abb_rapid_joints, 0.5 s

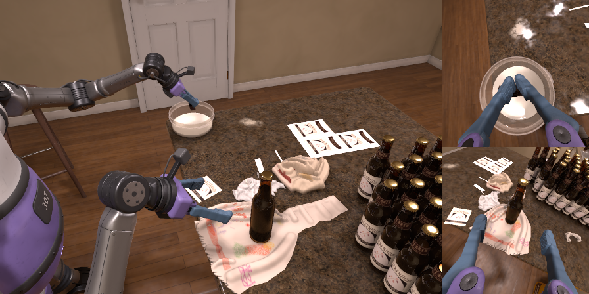R joints 46 38 -24 123 -141 89 30, 556 -224 231, 80 21 -57, 25 -97 0, 100. L joints 51 43 -32 90 -138 80 25, 656 371 118, 63 2 -78, 4 -100 1, 1. Torso joints 270. Camera 429 -708 770, 23 75 -62, 96 -30 0
T_ROB_R: MoveAbsJ [46.4,37.6,-24.3,123.4,-140.8,89.4,29.8], vmax, fine, tool0;
T_ROB_R: g_MoveTo 99.8;
T_ROB_L: MoveAbsJ [50.6,42.8,-31.6,89.9,-137.7,80.3,24.9], vmax, fine, tool0;
T_ROB_L: g_MoveTo 1.1;
Set_torso [270.2];

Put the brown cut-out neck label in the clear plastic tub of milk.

T_ROB_R: g_MoveTo 100.0;
T_ROB_L: MoveAbsJ [43.4,43.4,-32.8,87.8,-140.5,72.5,26.2], vmax, fine, tool0;
T_ROB_L: g_MoveTo 0.0;
